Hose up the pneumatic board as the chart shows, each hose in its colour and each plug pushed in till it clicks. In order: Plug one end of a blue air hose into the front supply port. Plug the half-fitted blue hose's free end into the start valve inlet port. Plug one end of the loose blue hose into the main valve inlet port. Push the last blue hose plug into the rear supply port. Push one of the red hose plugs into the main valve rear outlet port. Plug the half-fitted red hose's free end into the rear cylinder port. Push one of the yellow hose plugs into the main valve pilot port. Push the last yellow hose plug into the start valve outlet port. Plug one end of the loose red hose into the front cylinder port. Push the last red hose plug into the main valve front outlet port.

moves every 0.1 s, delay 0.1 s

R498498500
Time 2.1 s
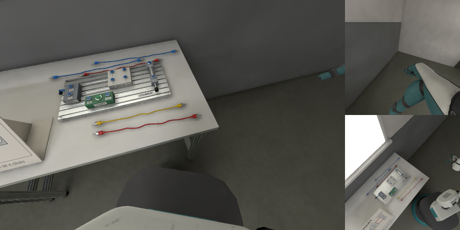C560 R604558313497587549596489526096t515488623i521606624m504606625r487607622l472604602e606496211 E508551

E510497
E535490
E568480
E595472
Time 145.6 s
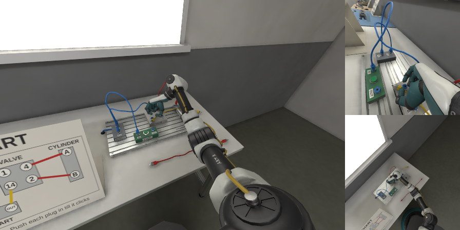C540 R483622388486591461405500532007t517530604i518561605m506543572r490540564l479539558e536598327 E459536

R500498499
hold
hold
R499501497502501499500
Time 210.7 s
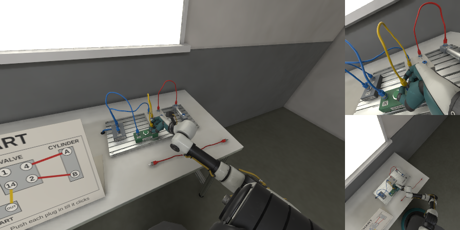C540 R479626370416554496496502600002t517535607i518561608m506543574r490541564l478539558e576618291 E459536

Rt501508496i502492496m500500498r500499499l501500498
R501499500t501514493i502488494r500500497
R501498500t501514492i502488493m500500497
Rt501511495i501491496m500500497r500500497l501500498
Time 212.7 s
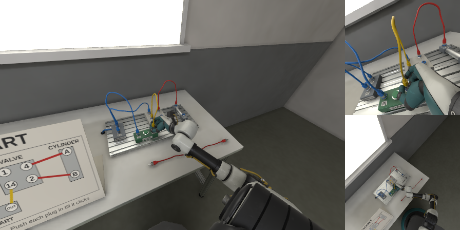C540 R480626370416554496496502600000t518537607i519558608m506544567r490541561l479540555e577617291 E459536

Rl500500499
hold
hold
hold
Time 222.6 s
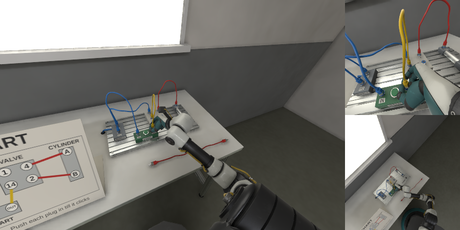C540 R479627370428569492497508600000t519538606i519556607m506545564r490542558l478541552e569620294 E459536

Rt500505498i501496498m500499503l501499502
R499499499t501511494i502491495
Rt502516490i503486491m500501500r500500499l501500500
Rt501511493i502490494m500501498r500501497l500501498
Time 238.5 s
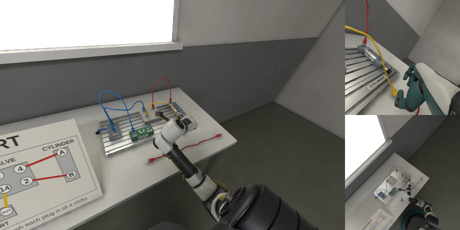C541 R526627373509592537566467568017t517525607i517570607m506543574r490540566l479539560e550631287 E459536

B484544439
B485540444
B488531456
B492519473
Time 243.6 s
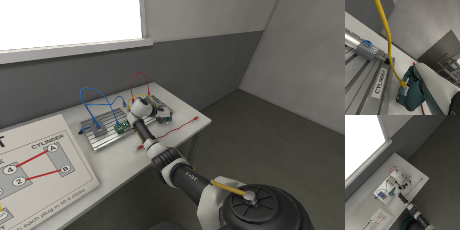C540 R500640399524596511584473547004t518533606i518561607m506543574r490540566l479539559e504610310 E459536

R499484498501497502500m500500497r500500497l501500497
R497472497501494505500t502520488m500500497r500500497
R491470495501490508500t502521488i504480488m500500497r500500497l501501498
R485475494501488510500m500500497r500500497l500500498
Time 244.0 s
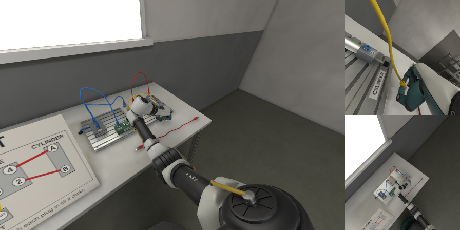C540 R500635399521597513583476550003t518534606i518560607m506543570r490540562l479539556e505611310 E459536

R481481493501485511500i504480487m500500497l500500498
R481485493501485512500t501520486i504480486m501500497r500501497l500500498
R481487493502484513500
R482488493502484513500m500501498l500501498
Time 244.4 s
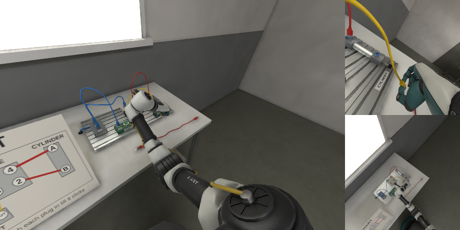C540 R492628397503599517575487565002t519534606i519560608m506543566r491540559l479539553e506615307 E459536

R483489493502484513500m500501498r499501498
R483490494501485513500
R483491494501485513500
R482491494502484512500m500501499r500502499l500501499
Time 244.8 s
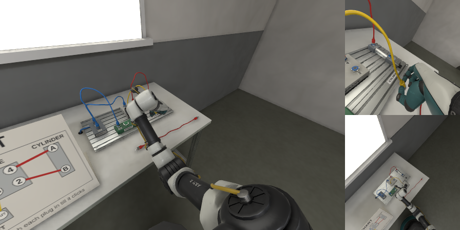C540 R484624395481597517560497580003t519534606i518560608m507544564r490542556l479540551e510618305 E459536

R482491494502484513500
R482492494502484513500
R483492494502484513500
R483493494502484513500
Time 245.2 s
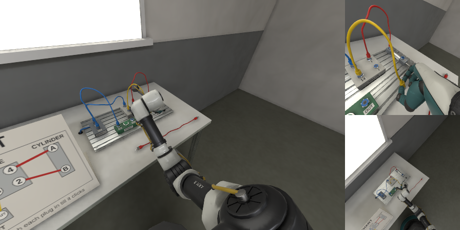C540 R476621393462591513541504591003t519534606i518560608m507545563r490543556l478541551e516620304 E459536

R482493495501485513500
R482494495501485513500
R482493495502484513500
R482494495502484513500
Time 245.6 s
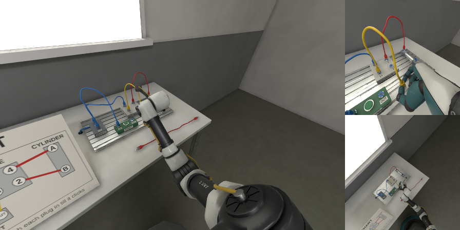C540 R468619391444583505520508598003t519534606i518560608m507545563r490543556l478541551e523621305 E459536

R482495495502484513500
R482495495501485513500
R482496495501486512500
R483497496501487511500
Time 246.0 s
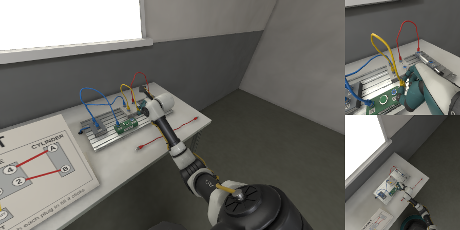C540 R460617389431572493497507600003t519534606i518560608m507545563r490543556l478541551e530621307 E459536

R484499496502488510500
R486500497502489509500
R488503497501491507500
R491506497501493506500
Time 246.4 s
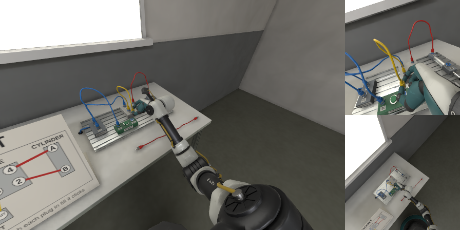C540 R453616388424562481479503598003t519534606i518560608m507545563r490543556l478541551e533620308 E459536

R494509497501494505500
R498511498500496504500
R500507499500498502500
R500503499
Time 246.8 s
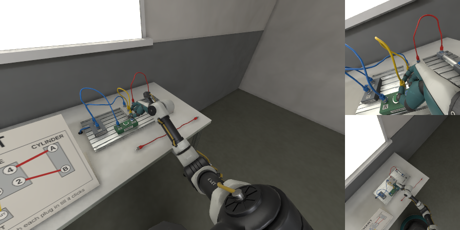C540 R451620387421556475470500595003t519534606i518560608m507545563r490543556l478541551e534620308 E459536

hold
hold
hold
R501499498502500500500
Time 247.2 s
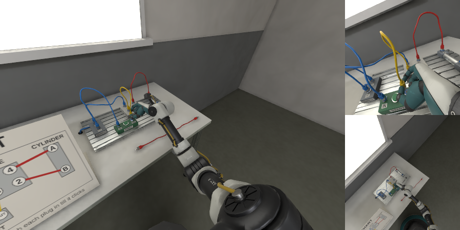C540 R451621387421556475470500595003t519534606i518560608m507545563r490543556l478541551e534620308 E459536

R501500498503500499500
R501501498504500499500
R500500498503499499500
R500500498503499499500t501520488i504479485
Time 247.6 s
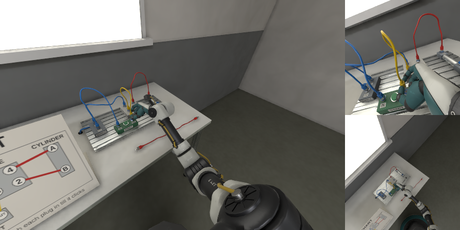C540 R451622387422558477470497595003t519534606i518560608m507545563r490543556l478541551e534621307 E459536

R500500498502500499500
hold
hold
hold
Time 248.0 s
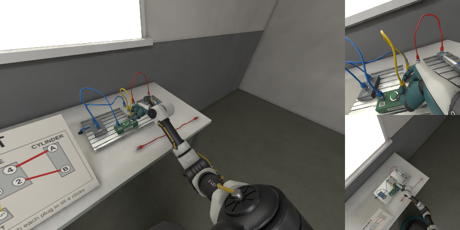C540 R451623387422559478469495595003t518534606i519560608m507545563r490543556l478541551e534621307 E459536

R500499499500500499500t502522485i505478483
R500500499t502523484i505477482
R500501499500500499500t502525483i505475481
R500502498
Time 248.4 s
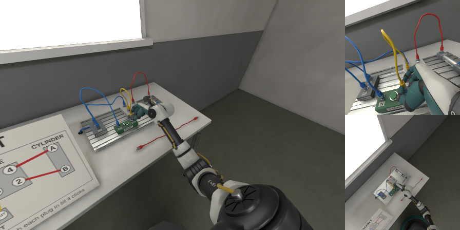C540 R451623387423560478469496595003t519534606i518560608m507545563r490543556l478541551e534621307 E459536

R500503498
R500504498
R500507498
R500508498
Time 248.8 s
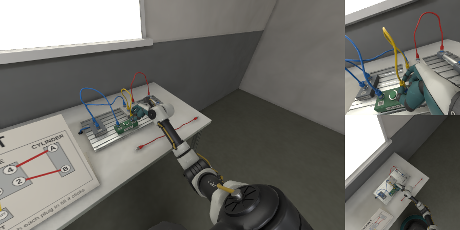C540 R451625387423560478469495595003t518534606i519560608m507545563r490543556l478541551e534621306 E459536

hold
R500504498
hold
hold
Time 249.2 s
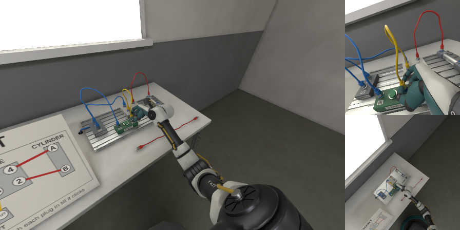C540 R451626387423560478469495595003t519534606i519560608m507545563r490543556l478541551e534622306 E459536

hold
R500505498
R500506497
R501507497
R501509497
R501511497
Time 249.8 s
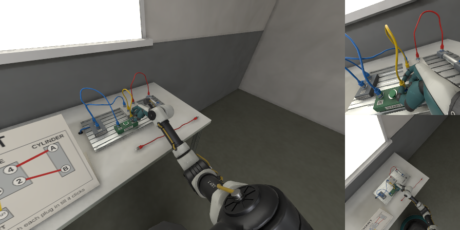C540 R451626387423560478469495595003t519534606i519560608m507545563r490543556l478541551e534622306 E459536

R500513496
R501514496
R501515497t501523485
R502516497t502524485i505475483
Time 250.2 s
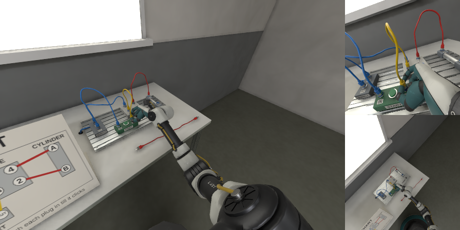C540 R450627387422559479469494595002t520536605i519560608m507545563r490543556l478541551e534622306 E459536

R502514497
hold
hold
R501504498t500512494i502486493
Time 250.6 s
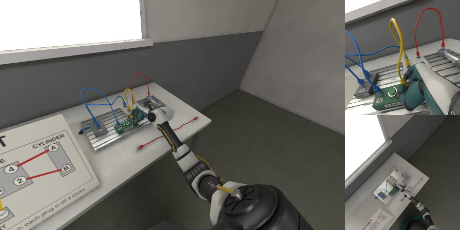C540 R450628387422559479469494595001t520537604i519561608m507545563r490543556l478541551e534623306 E459536

R500497499t500499500i500499500
R500496499t500498501i500502500
Rt500496501i500504500
Rt500493502i500507499m500499503r500499502l500499501
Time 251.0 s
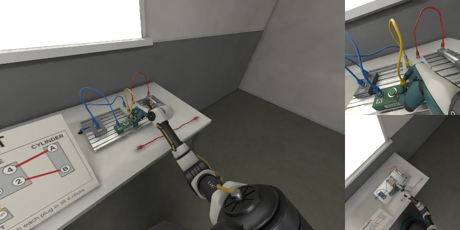C540 R451628386423560478469496595003t520535605i518562608m507545563r490543556l478541551e533622305 E459536

Rt498490502i499507499m500499507r500496504l500499503
Rt498493502i499504500m500498507r500499505l501498506
Rt498497500i499501500m500499507r500499503l500500504
Ri500499500m500500505r500501505l500500503
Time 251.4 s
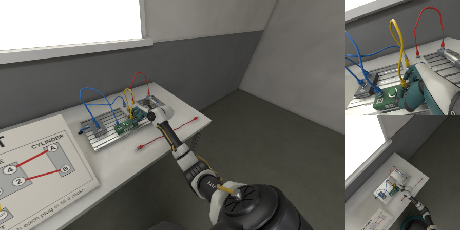C540 R450628386423560478469496595016t518526607i517569607m507544569r490541559l478540554e534622305 E459536

R501497499500500499500t499499499i500501500l500500502
R509487501501500497500i500501500
R519477504503499494500r500500502l501500502
R532474508506498490500
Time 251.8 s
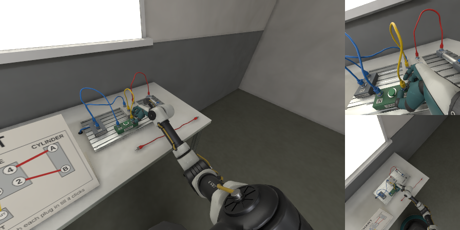C540 R452626386424561478469496595017t517525606i517569608m507544574r490541564l478540557e534622306 E459536

R541479510507497486500r500499501l500500502
R546486510508497483500r500499501
R546491510509497482500l500499501
R544496509510497482500
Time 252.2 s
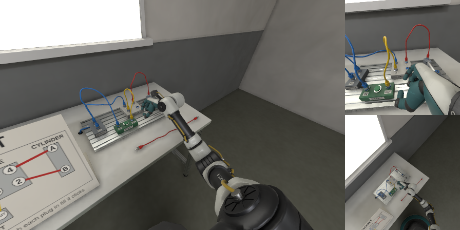C540 R470619391439578483465493593017t517524606i517570608m507544574r490540566l478539559e545616312 E459536

R542497508510497482500
R540498508509497481500
R539499508509497481500
R538500507509497482500
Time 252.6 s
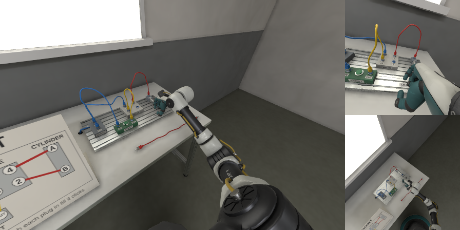C540 R487619395462592492459491591017t517524606i517570608m507544574r490540566l478539560e555610314 E459536

R539501507509497481500
R538501507509498481500
R538502507509498482500
R538502507510497482500
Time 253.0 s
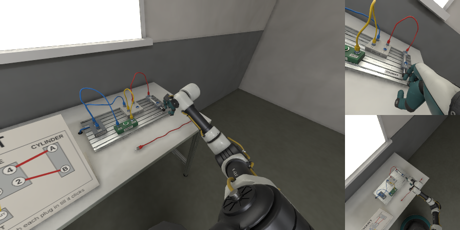C540 R502620399484599501454491588017t517524606i517570608m507544574r490540566l478539560e563606315 E459536

R538503507510497482500
R538504507509497481500
R538504507509497481500
R539505508509497482500
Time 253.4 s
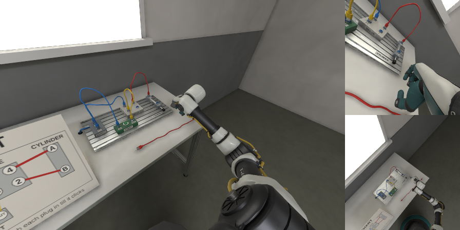C540 R520622403512598516448493585017t517524606i517570608m507544574r490540566l478539560e571603313 E459536

R540506508509498483500
R539507507509498484500
R537508506508498485500
R533508506507498486500
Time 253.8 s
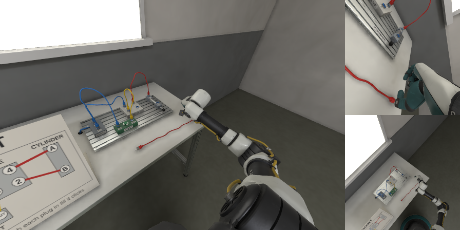C540 R537625407533590528443496582017t517524606i517570608m507544574r490540566l478539560e580598310 E459536

R529509505506498488500
R522510503505498490500
R516511502504499491500
R508511501503499493500
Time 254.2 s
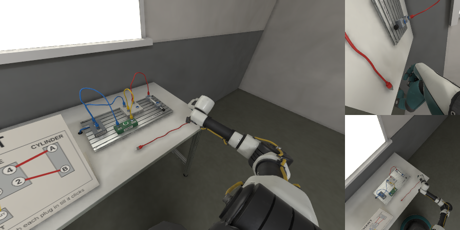C540 R548629409546581535441499580017t517524606i517570608m507544574r490540566l478539560e586594307 E459536

R503510500503499495500
R500506499
R500503498501500499500
hold
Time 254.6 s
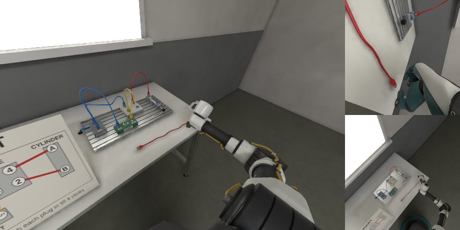C540 R550633410551577538440500580017t517524606i517570608m507544574r490540566l478539560e584599305 E459536

hold
hold
R499504499500500499500t500504500i500495500
R498509498t500505499i501495498r500500499l501500499
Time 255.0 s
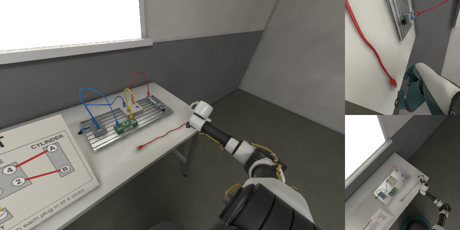C540 R550634410551577538440500580017t517524606i517570608m507544574r490540566l478539560e584600305 E459536

R498512498501501499500t500504500i500496500r499500500l501500500
R499510498t501506498i501494498m500500499r500500499l500501499
R499508498t500500501i500500501m500500501r500500501l500500501
R499507498t501504499i501494498m500500499r500500499l500500499
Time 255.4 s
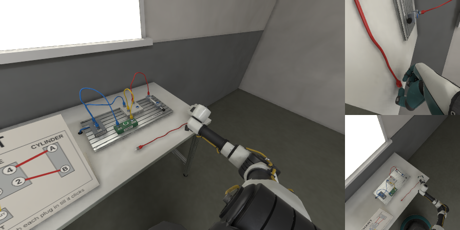C540 R550639409552576538441500580007t517531605i518563606m507544573r490540565l479539559e581605304 E459536

R499505499t500498501i500503501m499500501r500500501l500500501
R499504499500500499500
Ri499504502m500500501
hold
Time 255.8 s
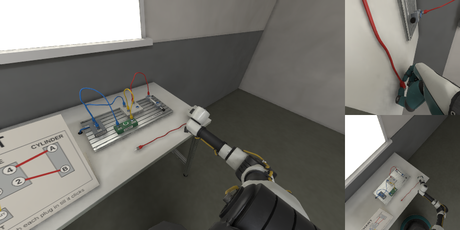C540 R549641410553576538440501580009t518530606i518565607m506543574r490540566l478539560e579607303 E459536

hold
Rt500504500i500495500
R501499499
Rt500504500i501495500
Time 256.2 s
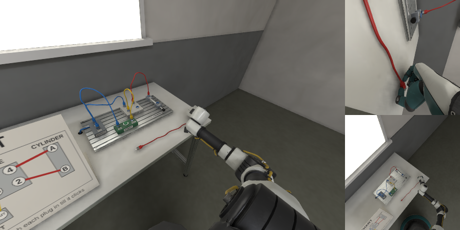C540 R549641410553576539440501580009t518530606i518564608m506543574r490540566l478539560e578608303 E459536

Ri501495500
Rt500501499i500496499l501500499
Rt501510495i502489494m500500498r500500497l501500498
Rt502518489i504483488m500500497l501500497
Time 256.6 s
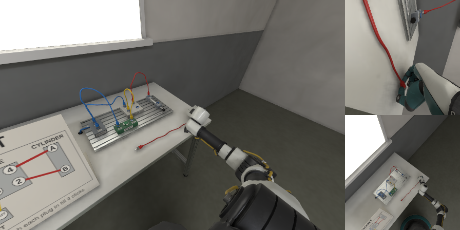C540 R549641410553576539440500580004t517532606i518560608m506543574r490540566l479539560e578607303 E459536

Rt502520488i504481487m500500497r500500497
R499492499500501502500t503521487i505479486m500500497r500500497l501500497
R498480500498502506500m500500497r500500497
R492471502497503510500t502519488i504480487m500500497r500500497l500500498
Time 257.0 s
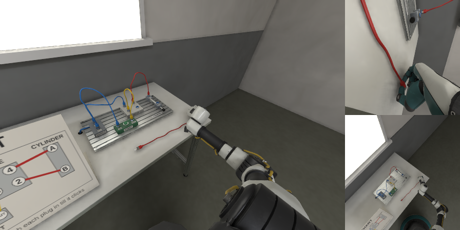C540 R549640410552577538441500581003t518534606i518560608m507544570r490540562l479539556e579607303 E459536

R483470505495503513500t501515491i504484490m500500497r500500497l500500498
R475475508494504516500t500511494i503488494m500500497l500500498
R471479510494505517500t499509495i502489495m500500497r500501497l500501498
R471483510494505518500m500500497l500501498
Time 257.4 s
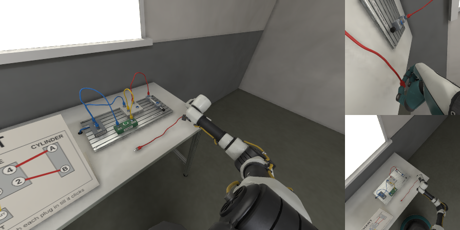C540 R542631412537588530446495584003t519534606i519560608m507544566r490540559l479539553e578602309 E459536

R472485509494505518500m500500497
R474486509494505518500t501510495i502490494m500501498r499501499l500501499
R475488508494505518500
R476488508494505518500
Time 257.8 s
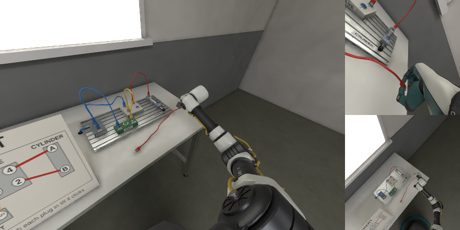C540 R530626416516597520454490588003t517533606i519559608m507544563r490541557l478541552e567603315 E459536

R476489508494505518500m500501500r500501499l500501499
R476489508494505518500
R476490508494505518500
R477490508494505518500
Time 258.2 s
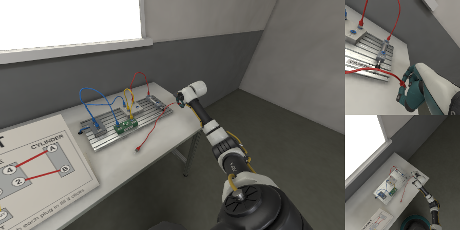C540 R519622420492599511463487592004t518534606i519559608m507545563r490542556l478542551e559602319 E459536

R476491508494505518500
R476492508494505517500
R476493508493505518500
R476493508493505518500
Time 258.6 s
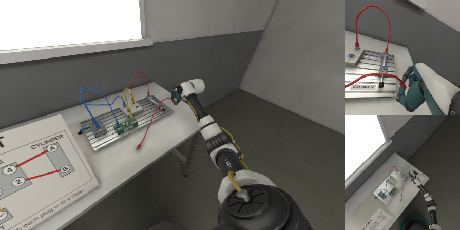C540 R509620423469595503473488596004t518534606i519559608m507545563r490542556l478542551e552600323 E459536

R476493507494505518500
R475494507494506518500
R475494507494506517500
R474495508494505516500
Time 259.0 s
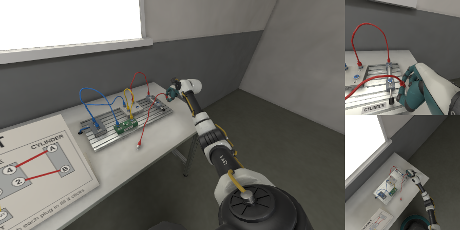C541 R498618427446584498483491598004t517534606i519559608m507545563r490542556l478542551e546598326 E459536

R475496507495504515500
R477498506496504514500
R481500505496504513500
R484502504496504511500
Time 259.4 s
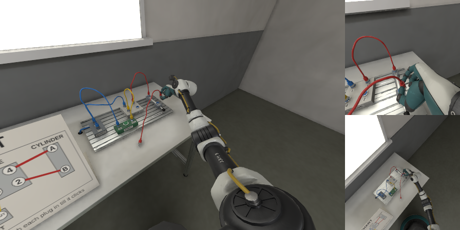C541 R488617430429571496490496599004t517534606i519559608m507545563r490542556l478542551e539596328 E459536

R488504502497503509500
R492506501498502508500
R497508499498502506500
R500507498499502504500
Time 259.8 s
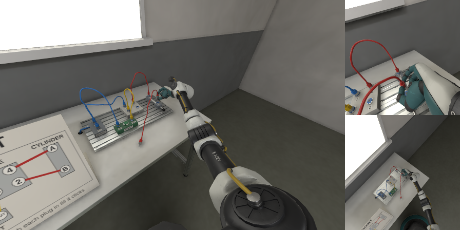C541 R483619432422562496494499600004t517534606i519559608m507545563r490542556l478542551e535595329 E459536

R500504498
R500501498500500501500t502509496r500501500
hold
hold
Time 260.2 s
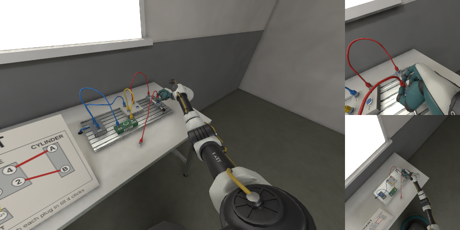C541 R483621432419559496495500600004t518533606i519559608m507545563r490542556l478542551e535595328 E459536

hold
hold
hold
R501497497
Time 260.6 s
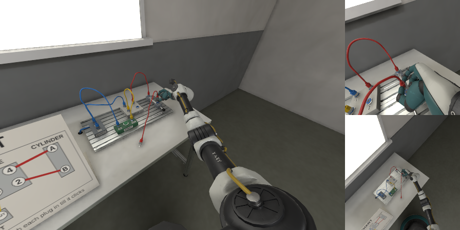C541 R483621432419559496495500600004t518533606i519559608m507545563r490543556l478542551e535595328 E459536

hold
hold
hold
R500499497501500498500t502510495i501489493
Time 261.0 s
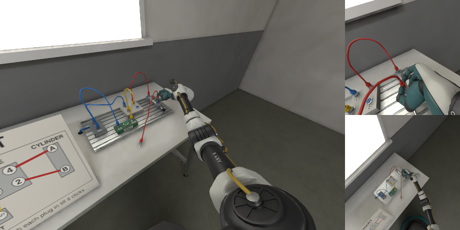C541 R483621432419559496495500600004t518533606i519559608m507545563r490543556l478542551e535596328 E459536

R500500496502500497500t502511495i501488493
R500501496502500497500
R500500497501500497500
R500501498501500498500
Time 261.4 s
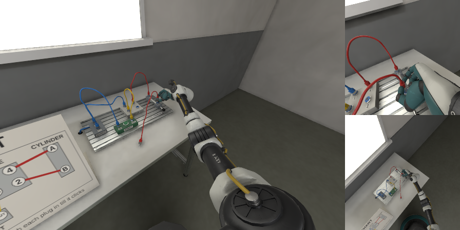C541 R484622431421561497495498600004t519533606i518559608m507545563r490543556l478542551e536597327 E459536

R500502498
R500504498
R500505497
R500507497t501513493i503487492
